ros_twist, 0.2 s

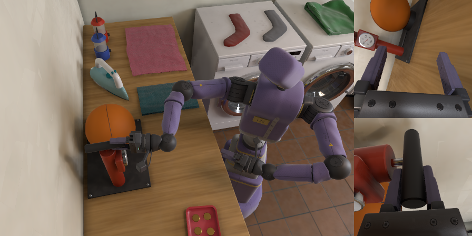R 467 -490 1140, 38 -93 0, -1 0 100, 27. L 273 -126 974, -18 -98 -13, -34 18 -92, 68. Camera 835 -152 1904, -57 -19 -80, -34 94 2

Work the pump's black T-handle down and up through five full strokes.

right_twist: {linear: {x: 0.002, y: -0.001, z: 0.183}, angular: {x: 0.00, y: 0.00, z: 0.00}}
right_gripper: {position: 0.000}
left_twist: {linear: {x: 0.005, y: -0.005, z: -0.002}, angular: {x: 0.00, y: 0.00, z: 0.00}}
left_gripper: {position: 0.068}
